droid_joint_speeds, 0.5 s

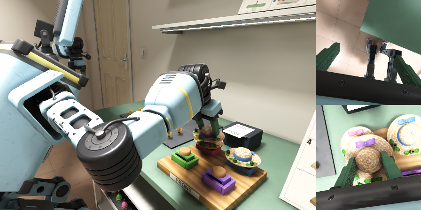R joints 151 102 -95 111 84 -85 17, 433 -579 135, 43 -7 -90, -15 -99 0, 50. L joints 145 53 -73 129 -61 106 -98, 366 215 205, 0 0 -100, 0 -100 0, 110. Torso joints 257. Base. Camera -104 -849 407, 69 65 -31, 68 -73 0

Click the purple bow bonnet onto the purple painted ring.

[-0.18, 0.44, 0.26, -0.19, 0.12, -0.02, -0.63, 0.63, 0.00, 0.00, 0.00, 0.00, 0.00, 0.00, 0.00, 0.00, -0.002, 0.000, 0.000, 0.000]
